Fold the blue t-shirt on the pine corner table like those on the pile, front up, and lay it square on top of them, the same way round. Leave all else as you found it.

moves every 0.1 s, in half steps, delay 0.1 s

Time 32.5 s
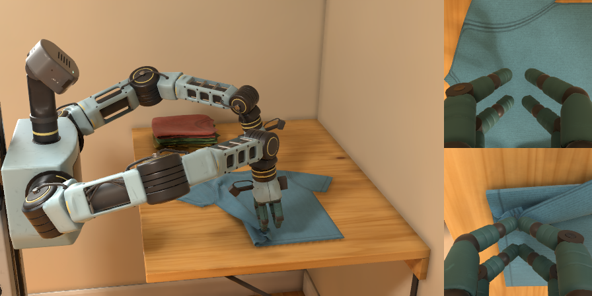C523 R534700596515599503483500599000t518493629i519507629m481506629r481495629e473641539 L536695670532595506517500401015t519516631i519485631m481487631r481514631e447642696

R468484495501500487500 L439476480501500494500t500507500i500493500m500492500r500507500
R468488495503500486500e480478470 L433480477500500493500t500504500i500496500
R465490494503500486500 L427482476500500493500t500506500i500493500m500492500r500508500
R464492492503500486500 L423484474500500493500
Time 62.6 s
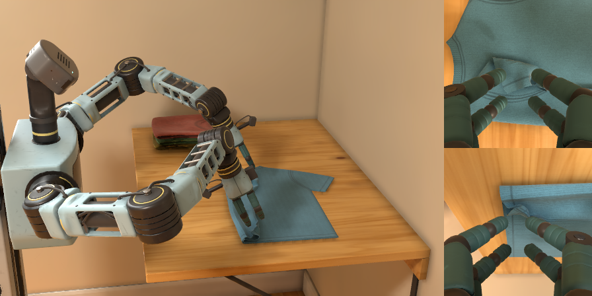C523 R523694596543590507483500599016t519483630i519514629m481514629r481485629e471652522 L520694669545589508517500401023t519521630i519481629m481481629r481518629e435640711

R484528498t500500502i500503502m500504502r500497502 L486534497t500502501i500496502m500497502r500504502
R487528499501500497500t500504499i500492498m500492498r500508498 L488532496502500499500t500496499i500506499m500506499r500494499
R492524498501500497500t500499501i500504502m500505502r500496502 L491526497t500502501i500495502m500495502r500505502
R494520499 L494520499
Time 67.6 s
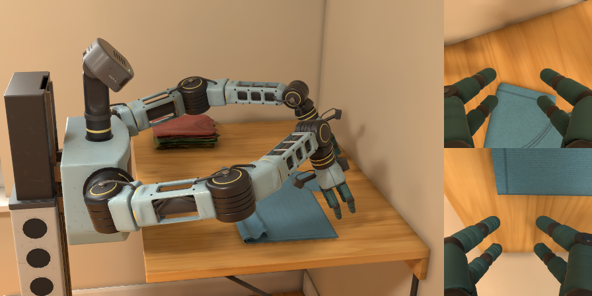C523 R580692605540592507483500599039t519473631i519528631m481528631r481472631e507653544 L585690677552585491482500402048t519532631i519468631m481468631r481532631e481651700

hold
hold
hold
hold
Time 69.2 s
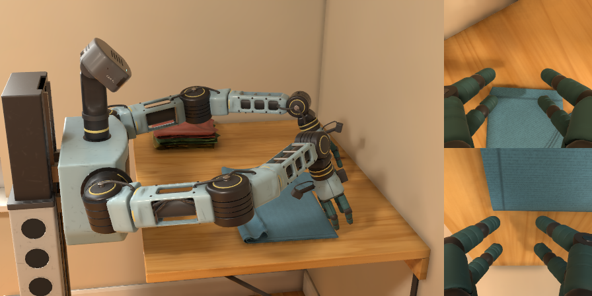C523 R579701606537592506483500599039t519473631i519527631m481528631r481473631e508656545 L585700675547587482463500407050t519533631i519467631m481467631r481533631e484657697

R498522501 L496524498500504500500
R497518499 L497516499
R497512499t500501500i500498500m500498500r500501500 L497512499i500501500m500501500r500499500
R497508499t500505499i500492498m500492498r500508498 Lt500495500i500507499m500507499r500493499
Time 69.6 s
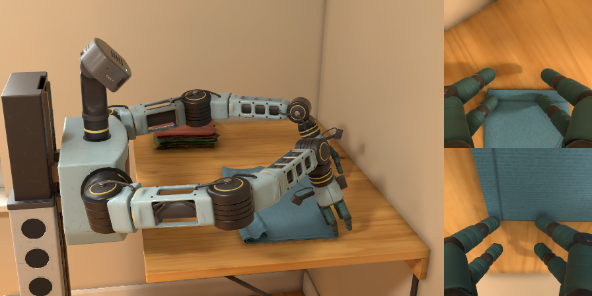C523 R579705606537593506483500599038t519473631i519527631m481528631r481473631e508658545 L586705675546587480461500408050t519533631i519467631m481467631r481533631e484660697

R497504502t500511497i500483495m500482495r500517495 L494504499t500497500i500503500m500503500r500497500
Rt500519493i500471488m500471488r500529488 L494502499t500490498i500516497m500516497r500484497
R498502504t500522492i500469485m500469485r500531485 L493502497t500482495i500526492m500527492r500473492
R498500504t500514496i500481492m500482492r500519492 Lt500477493i500533487m500534487r500466487
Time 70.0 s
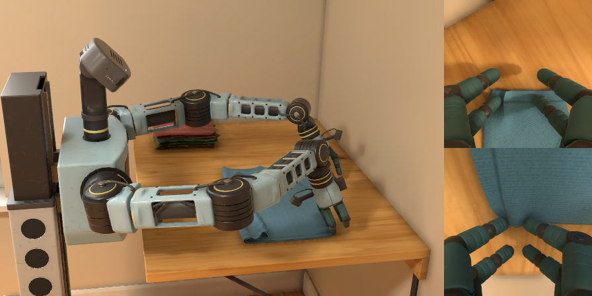C523 R579706606537593506483500599005t519486627i519508625m481508625r481492625e508659545 L585705675546587480461500408034t519526630i519476630m481475630r481525630e484660697

Rt500505500i500494499m500493498r500508498 L493500497t500484496i500522492m500523492r500477492
R495498503t500501501i500499501m500498501r500502501 Lt500511504i500483506m500483506r500519506
R495498503t500495503i500508504m500506504r500493504 L493498497t500514506i500478509m500481507r500521507
Rt500491504i500514506m500512505r500487505 Li500480507m500478506r500523506
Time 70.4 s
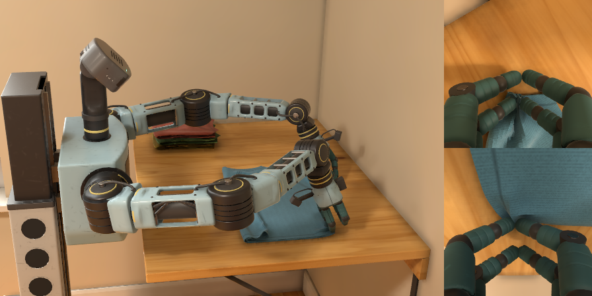C523 R579706607537593506483500599000t519489627i519505626m481507626r481494626e508659545 L585705674546587480461500408009t519516628i519491626m481487628r481513628e483660698

R497500502 L493502497t500502501i500493502m500490503r500514503
R498502504t500493503 Lt500499500r500508502
Rt500497501i500501501m500501501r500499501 L496506498t500497500i500502501m500503501r500499501
R498504504t500503499i500493498m500492498r500508498 L496506498t500497500i500502500m500505499r500495499
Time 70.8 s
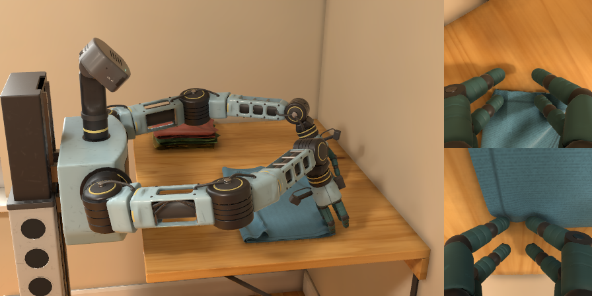C523 R578705608537593506483500599018t519483631i519516631m481518631r481482631e508659546 L584705674546586480461500408028t519522631i519478631m481474632r481528632e483660699

Rt500510497i500484494m500483494r500517494 L495506496t500496500i500504500m500507499r500493499
R498504504t500518492i500474486m500473486r500527486 Li500503500m500508499r500493499
Rt500523488i500468479m500468479r500532479 L496506498t500496500i500504500
R498500504t500517491i500476485m500476485r500524485 L494506499i500503500m500506500r500494500
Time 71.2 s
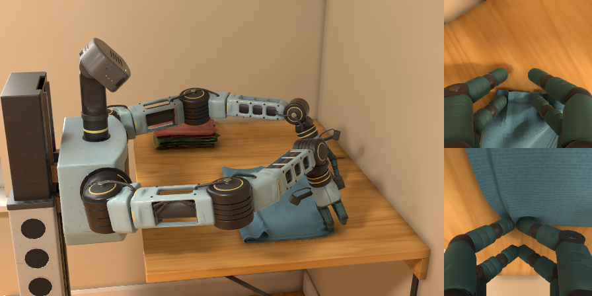C523 R578706608537593506483500599000t518490628i519505627m481505627r481495627e508659546 L584705673546587480461500408021t519518631i519481631m481479631r481524631e483659699

R498500504 L494506499t500496500i500504500m500505500
R498500504t500519490i500474483m500475483r500525483 L494506499m500505500r500495500
R498500504t500522488i500471479m500471479r500529479 L494506499t500496500i500504500m500505500r500494500
R498502504t500524486i500468476m500469476r500531476 L494506499m500505500
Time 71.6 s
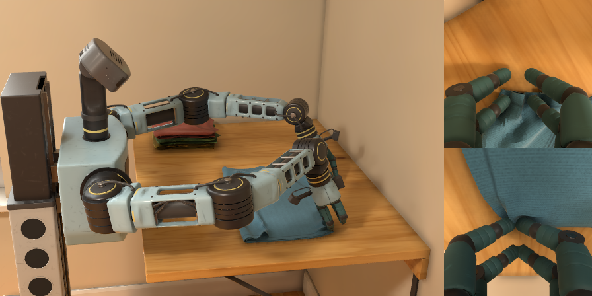C523 R578706609537593506483500599000t518490628i519505627m481505627r481495627e508659547 L583705673546587480461500408013t519514631i519485631m481483631r481519631e483659700

R498502504i500468475m500468475r500532475 L496506498t500496500i500504500m500505500r500494500
R498502504t500524485 L496506498m500505500r500494500
L496506498t500495500i500505500m500506500r500494500
R498502504 L494506499t500495500i500505500m500505500r500494500
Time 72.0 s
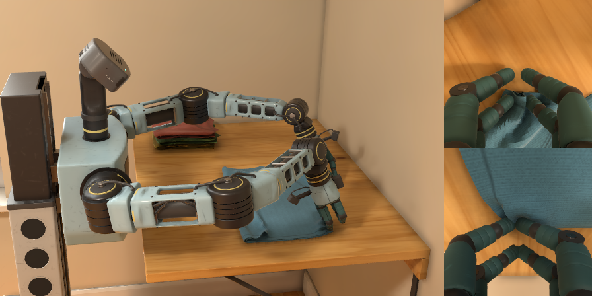C523 R578706609537593506483500599000t518490628i519505627m481505627r481496627e508659547 L582705672546587480461500408004t519510631i519489631m481489631r481514631e482659701

Lt500495500i500505500m500505500r500494500
Lt500495500i500505500m500506500r500494500
L497508499t500495500i500505500m500506500r500494500
Lt500494499i500506499m500507499r500493499
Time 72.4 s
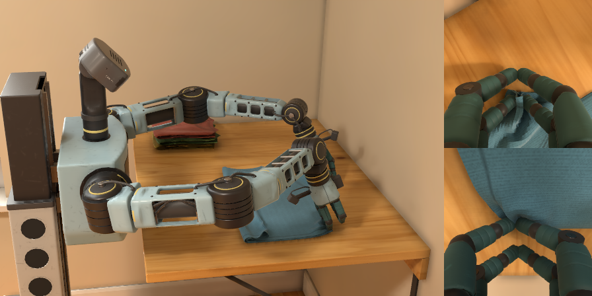C523 R577706610537593506483500599000t518490628i519505627m481505627r481496627e508659547 L582704672546586480461500408000t519505632i519492632m481492632r481510632e482659701

Lt500495499i500507499m500503499r500492499
Lt500494497i500509496m500510496r500490496
Lt500484492i500524487m500525487r500476487
Lt500474483i500538472m500539472r500462473
Lt500468476i500544460m500546460r500455461
hold
Lt500470477i500544460
hold
hold
hold
Lt500471478
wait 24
R498494501 L497496499500498500500
R497488502 L494484499500496500500
R494482502501500497500 L492470498500494500500
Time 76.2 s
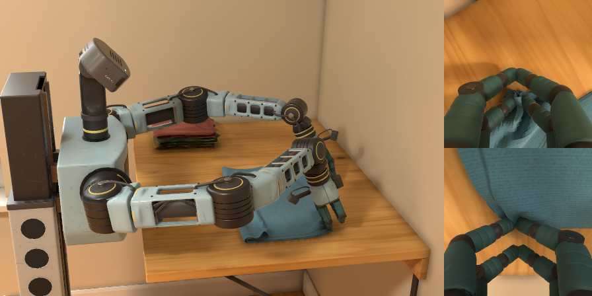C523 R577706610537593506483500599000t518490628i519505627m481505627r481496627e508659547 L582705672546587481461500408000t519502631i519493632m481493632r481509632e482659701

R491478501 L487460499500494500500
R488476500502500496500 L482458498499492498500
R488478500501500497500 L482462498498492497500
R486482500499500496500 L479466497499492496500
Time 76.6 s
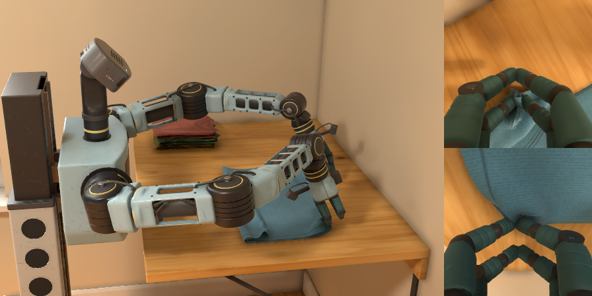C523 R577703610538592507483500599000t518490628i519505627m481505627r481496627e508657546 L580699672547587482465500407000t519502631i519493632m481493632r481509632e481655703

R486482500499500496500 L477468498498492494500
R483486499501500494500 L475472498498490494500
R484488498 L476478499497490495500
R489492498 L483486499498494497500
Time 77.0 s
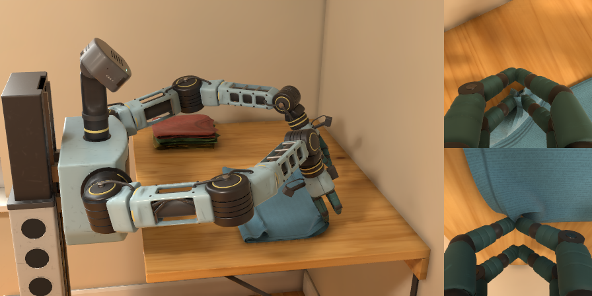C523 R574699610541591507483500599000t518490628i519505627m481505627r481496627e507656543 L577693672551584484471500404000t519502631i519493632m481492632r481509632e476651709

hold
R497498499
hold
hold
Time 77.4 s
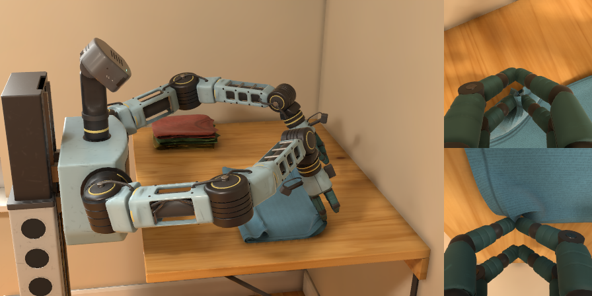C523 R573699610541591507483500599000t518490628i519505627m481505627r481496627e507655543 L575692672552584485472500404000t519502631i519493632m481492632r481509632e475651710

hold
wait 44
R492496498501500497500 L487492499499496498500
R486494497 L476486496499494496500
R483492497502500496500 L466480496499490496500
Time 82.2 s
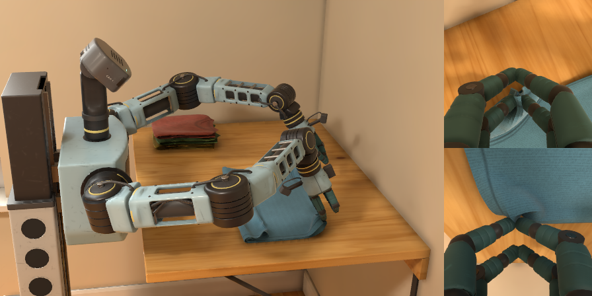C523 R573699610542590507483500599000t518490628i519505627m481505627r481496627e507655543 L575691672553584485473500404000t519502631i519493632m481493632r481509632e475651710

R481492496502500496500 L461478495498488494500
R479492497501500494500 L458480494498488494500
R478492495 L456482495498486494500e470478524
R476492496499500496500 L452484496498486494500
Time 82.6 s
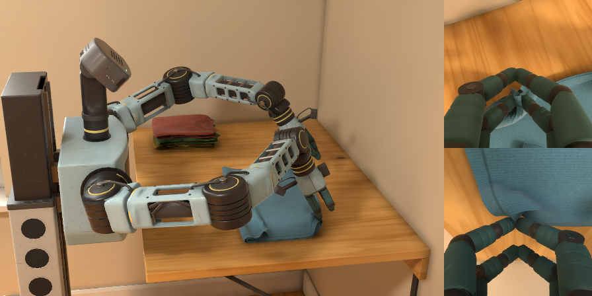C523 R570697610545589508483500599000t518490628i519505627m481505627r481496627e506655540 L568688671557581488480500402000t519502631i519493632m481493632r481509632e471648715

R475494495501500494500 L451486494499484491500
R475496495501500494500 L448490493499484491500
R475498495500500493500 L448492493499484491500
R474500493500500493500 L447498492499482491500
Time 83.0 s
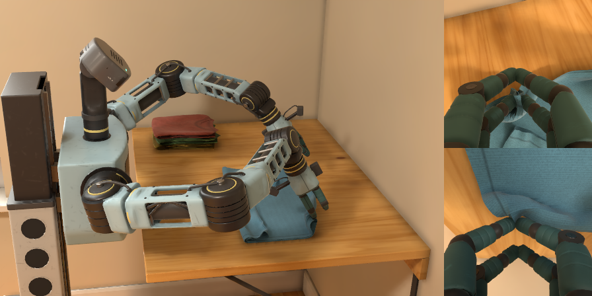C523 R566696609548588508483500599000t518490628i519505627m481505627r481496627e505654536 L560686670563578493490500401000t519502631i519493632m481493632r481508632e465644719

R472500494502498492500 L445500493501482490500
R472500494502500492500 L444504491500482488500
R474500493502500492500 L445506493500482488500
R474502493502500492500 L447510492500482488500
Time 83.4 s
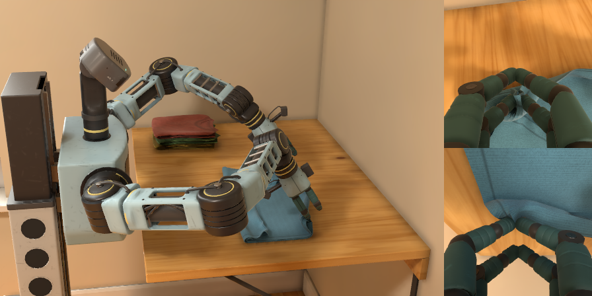C523 R561697608553584509483500599000t518490628i519505627m481505627r481496627e504654532 L549686669569573501502500400000t519502631i519493632m481492632r481508632e459643724

R475504495 L450510492501482490500e487492506
R475506495501500494500 L450516492502482489500e493492500
R477508494501500494500e493498486 L451520494502484489500
R478510495501500494500 L453526495501486490500
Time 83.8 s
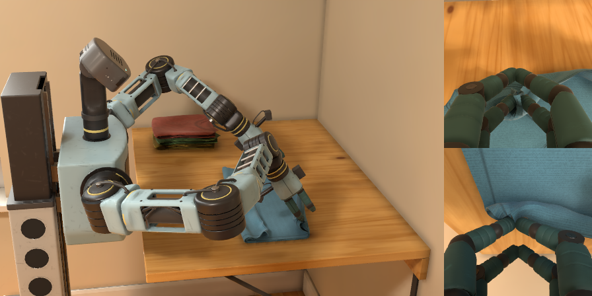C523 R557698607556582510483500599000t518490628i519505627m481505627r481496627e502655529 L541689668573567509512500401000t519502631i519493632m481492632r481508632e456642725

R481510496501500494500 L458530494502490492500
R483510497501500494500 L462534494502494492500
R485512495501500494500 L465536494
R488512496501500494500 L471538495501498494500
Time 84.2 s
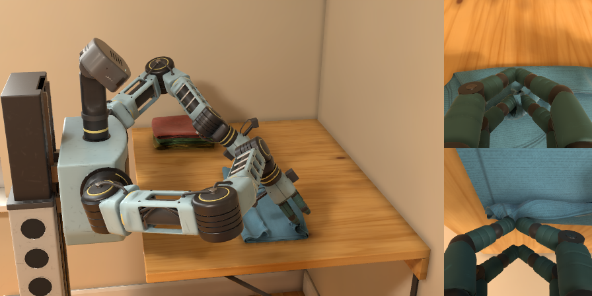C523 R555699606559580510483500599000t518490628i519505627m481505627r481496627e502655527 L535693668576564513517500401000t519502631i519493632m481492632r481508632e456643726

R489512498 L475536498
R493508497 L483526499501500497500
R496504498
hold
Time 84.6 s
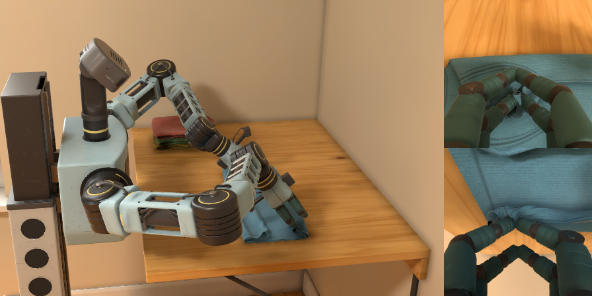C523 R553701606560579511483500599000t518490628i519505627m481505627r481496627e501656526 L531699667578562513517500401000t519502631i519493632m481492632r481508632e457646727

hold
hold
L499498498
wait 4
R497498499499500498500
hold
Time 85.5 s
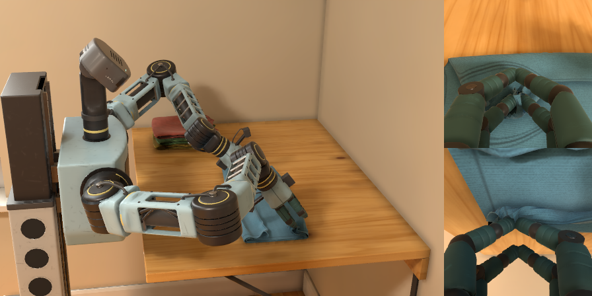C523 R553701606560579510483500599000t518490628i519505627m481505627r481496627e501656526 L531699667577562513517500401000t519502631i519493632m481492632r481508632e457646727

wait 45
R499500498 L498500501i500544461m500545461r500457463
Rt500524486i500468476r500531476 Lt500480486i500534474m500536474r500466475
R499500496t500523487i500470477m500470477r500530477 L498500504t500498497i500512492m500513492r500488493
R498500494501500502500t500522487i500470478m500470478r500529478 L496500505501500502500t500507500i500499498m500500498r500500499
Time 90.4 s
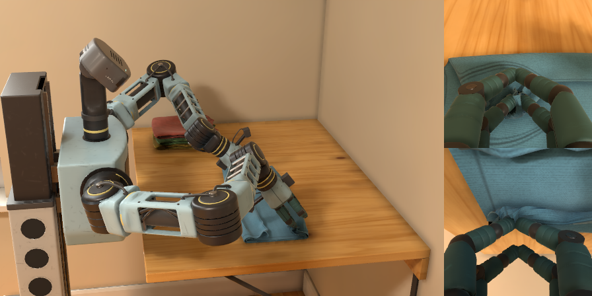C523 R553701606561579510483500599000t518490628i519505627m481505627r481496627e501656526 L531699667577562513517500401000t519502631i519493632m481492633r481508632e457646727

R500500493t500517492i500478486m500478486r500521486 L496502505499500503500t500514500i500489499m500490498r500510499
R500500493t500503499i500497498m500497498r500503498 L496502505t500507501i500494500m500495499r500505500
R500500493t500493503i500511504m500511504r500489504 L497500507499500503500t500512501i500487501m500487499r500514500
R498500494498500501500t500489503i500516504m500515504r500485504 L497500507501500504500t500505500i500494500m500494500r500506500
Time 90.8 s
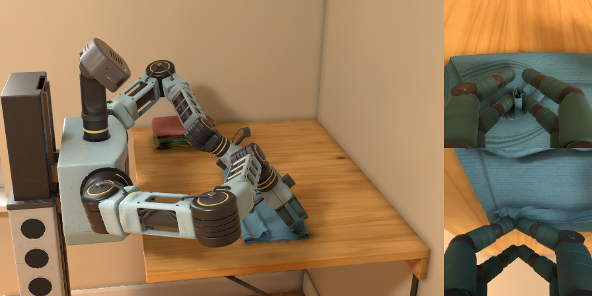C523 R553702605560579511483500599000t518490628i519506627m481506627r481494627e501656525 L531700668577563513517500401010t519514631i519487631m481486631r481514631e456647728

R497498492499500503500t500487503i500518504 L497498507t500509500i500490500m500491500r500509500
R497498492t500493501i500511502r500490502 L497500507498498504500t500504500i500495500m500496500r500503500
R498498494t500495500i500506501m500507501r500493501 L497498507498498504500t500508500i500491500m500493500r500507500
R498498494498500501500t500496500i500504500m500507500r500493500 L497498507t500505500i500494500r500505500
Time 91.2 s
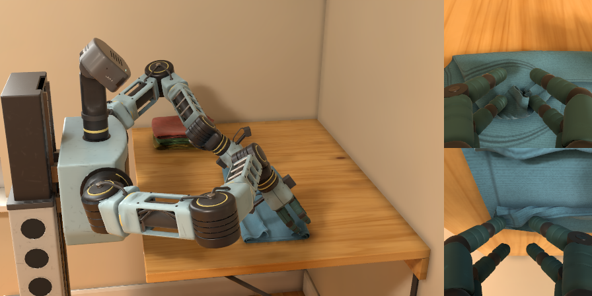C523 R553702603559580510483500599027t518478631i519522631m481519631r481481631e500656524 L531700670575565513517500401027t519522631i519478631m481477631r481522631e455647728

R498498494t500496500i500504500m500506500r500494500 L497498507501500504500t500508500i500492500m500493500r500508500
R498498494499500503500t500496500i500505500m500505500r500495500 L497498507t500505500i500495500r500505500
R498498494t500497500m500504500r500496500 L496498505501500504500t500506500i500494500m500494500r500506500
R499498496499500503500t500497500i500504500m500504500r500496500 L496498505499500506500t500504500i500495500m500495500r500505500
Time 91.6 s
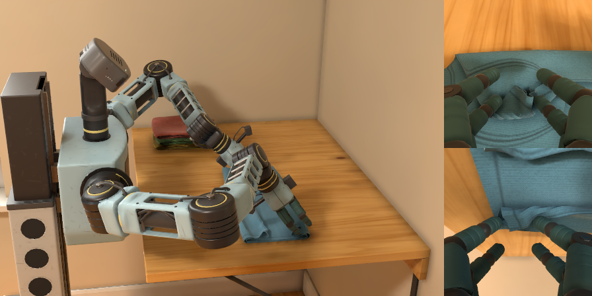C523 R553702603558581510483500599035t518474631i519525631m481525631r481475631e500656524 L531700671574566513517500402042t519529631i519471631m481472631r481529631e454647729

R499498496499500503500 L498498504499500506500t500503500
R499498498499500503500 L499498503499500506500
R499494498499500503500 L499494503499500506500
R500490500499500503500 L501488502498500508500
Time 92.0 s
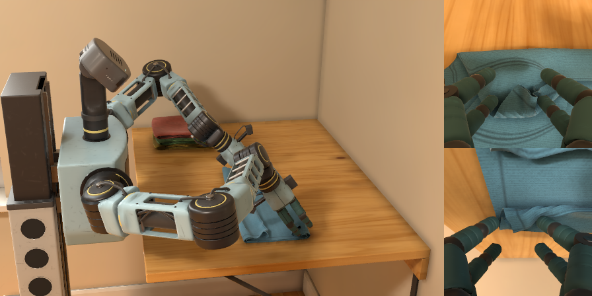C523 R553701602557582510483500599041t518472631i519529631m481529631r481471631e500656523 L530700671571569513517500402050t519533631i519467631m481467631r481533631e453647729

R500484500501500504500 L504480502498500508500
R503478501499500506500 L507474503498500511500e500482493
R504474499499500506500 L509470503498500511500
R506472501499500506500 L511468502499500513500
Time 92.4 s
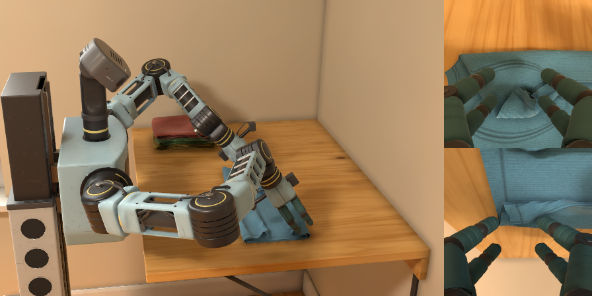C523 R554699602555583510483500599042t518471631i519529631m481529631r481471631e500655524 L531697672568573512517500402050t519533631i519467631m481467631r481533631e453645729

R506476501499500506500 L511470502499500513500
R508480502499500506500t500501500i500498500m500498500r500501500 L513474501499500513500t500499500i500502500m500502500r500498500
R510484501499500506500r500502500 L516482502498500511500i500501500m500501500r500499500
R513488501499500506500t500504500i500495500m500495500r500505500 L521488503496500512500
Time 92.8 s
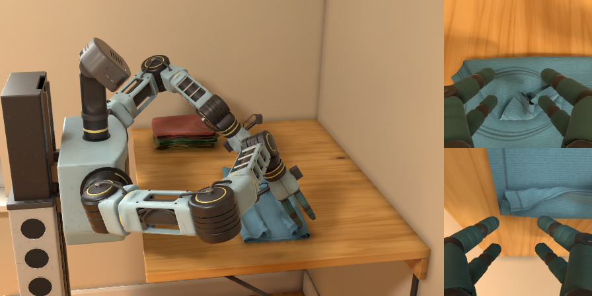C523 R555695602552585509483500599041t518471631i519529631m481529631r481471631e501654525 L533692672562578511517500402050t519533631i519467631m481467631r481533631e453642727

R516492502499500506500t500509498i500487497m500487497r500513497 L527492504497500514500t500491499i500513498m500512498r500487498
R519494504499500506500t500505500i500495500m500495500r500505500 L531494504497500514500t500495500i500505500m500505500r500495500
R522494505t500504499i500494499m500494499r500506499 L533496502499500513500t500498500i500502500m500501500r500499500
R521494503499500503500t500512496i500483494m500483494r500517494 L530496502498500511500t500492498i500512497m500512497r500488497
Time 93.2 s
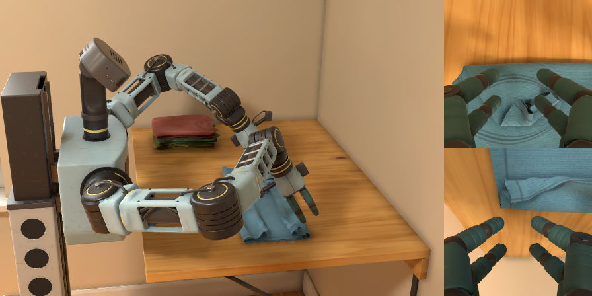C523 R558694603548587508483500599026t518478630i519520630m481520630r481479630e502653528 L538691673555583510517500402037t519527631i519474631m481474630r481526631e456641725

R516496502499500503500t500504499i500494499m500494499r500506499 L524496501498500508500t500499500i500501500m500500501r500499500
R511498502t500512496i500482493m500482493r500517493 L517496501499500506500t500493499i500511498m500510498r500489498
Rt500495502i500508503m500508503r500492503 Lt500502501i500496501m500496501r500504501
Rt500495502 Li500496501m500497501
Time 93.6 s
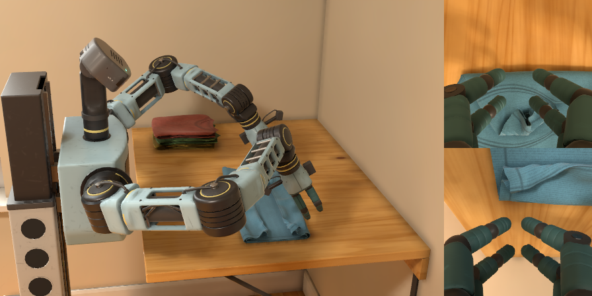C523 R561693603546588508483500599004t518488628i519508627m481508627r481491627e503653530 L543691673549586509517500402027t519523630i519480630m481479630r481520630e460641722

hold
hold
Rt500499501i500503501m500503501
Ri500500501m500501500 L500500500t500499500i500501500m500501500r500499500
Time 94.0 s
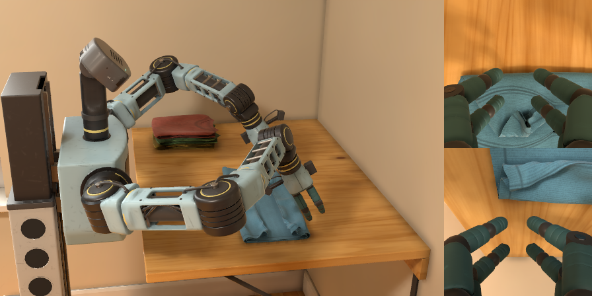C523 R562693603547588508483500599022t518481631i519519631m481519631r481481630e503653530 L543691673550586509517500402034t519525631i519475631m481475631r481525631e460641722

R500506500t500503499i500494498m500494498r500506498 L501510497498500501500t500496499i500507499m500507499r500493499
R500516500t500502500i500498500m500498500r500502500 L499522496499500503500t500496500i500504500m500504500r500496500
R498528501t500508498i500489496m500489497r500510497 L500538493t500491497i500514496m500514496r500487496
R499536503t500501501i500500501m500500501r500500501 L501548490501500504500t500498501i500502501m500502501r500499501e515508490
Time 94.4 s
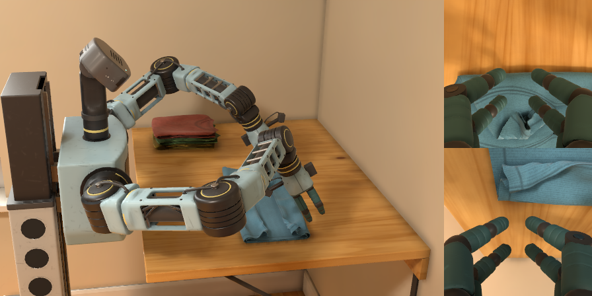C523 R562695604547588508483500599017t518483631i519516630m481516630r481484630e503654530 L543693673549587509518500402026t519521631i519479631m481479631r481521630e461642722

R499536503t500506498i500490497m500491497r500509497e502510499 L500548488499502506500t500494498i500511497m500511497r500490497
R498530501t500498501i500504502m500504502r500497502e502504503 L499540491t500503502i500497502m500497502r500503502
R494520499 L494524494t500502501i500496501m500496501r500503501
R489512498 L488512496
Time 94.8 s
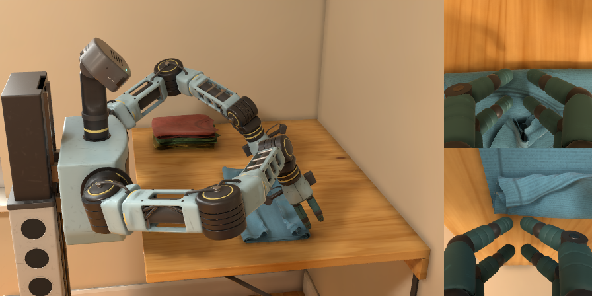C523 R562701604547588508483500599011t518485630i519513630m481513630r481487630e503655530 L543701671546588508517500401019t519519631i519484630m481484630r481516630e463644720

R481506496 L478504495
R475504495 L468500495
R471502493 L462500494
R470500494 L461500492
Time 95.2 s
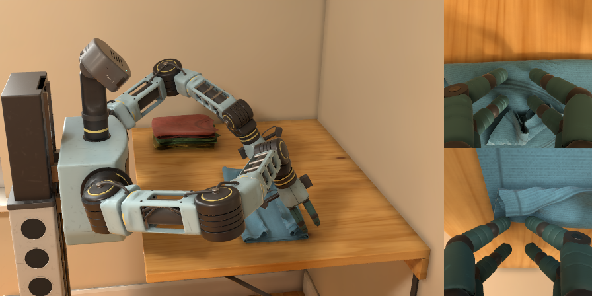C523 R559703603547588508483500599015t518484631i519516631m481516631r481484631e503656529 L540702671547588508517500401023t519520631i519481631m481481631r481519631e462644721

R472500494 L461500492
R474500493 L460498493
R475502495 L460498493
R474502493 L458498494
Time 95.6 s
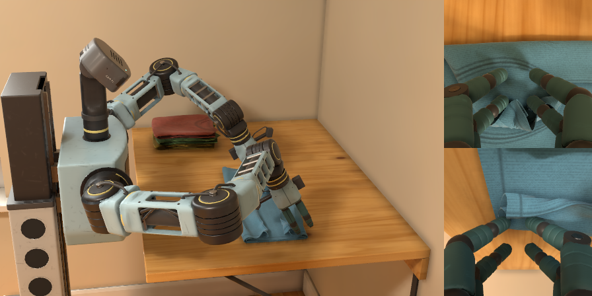C523 R554703602547588508483500598016t518484631i519516631m481516631r481484631e502656526 L533702669547588508517500401023t519520631i519481631m481481631r481519631e460644724

R474502493 L457500492
R475500495 L455500494
R475500495 L455498494
R475498495t500499500i500501500m500501500r500499500 L457498492
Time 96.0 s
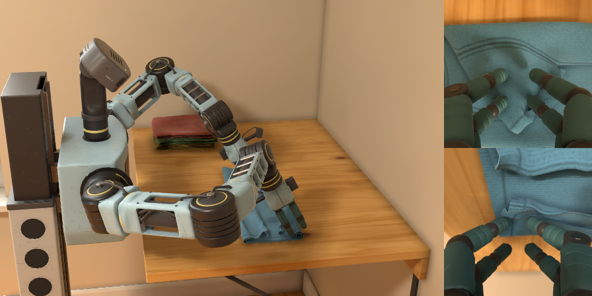C523 R550703601547588508483500599016t518484631i519516631m481516631r481484631e500656524 L525702668547588508517500401023t519520631i519481631m481481631r481519631e456644726

R472496494501500502500 L455496494
R471492495t500498500i500502500m500502500r500498500 L454494492499500503500t500501500i500499500m500499500r500502500e484490505
R472488497499500503500 L457490492
R470482498498500504500t500497500i500503500m500503500r500497500 L465488494501500504500t500502500i500497500m500497500r500503500
